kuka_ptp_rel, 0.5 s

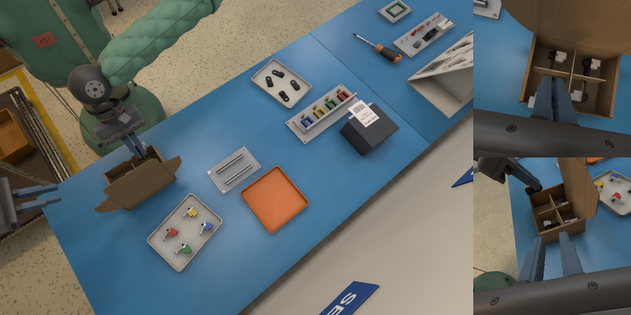R joints 91 65 -76 112 -49 54 -42, 727 -215 1053, 15 85 -50, 99 -17 0, 20. L joints 115 32 -100 116 -102 80 86, 734 2 1009, 53 -1 -85, -2 -100 1, 4. Torso joints 481. Base. Camera 1102 27 1692, -27 24 -93, 61 79 3

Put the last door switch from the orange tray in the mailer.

L: PTP_REL {A1 -3.00, A2 -0.60, A3 -2.01, A4 0.12, A5 -3.86, A6 -1.37, A7 1.34}
L: GRIP(0.0)
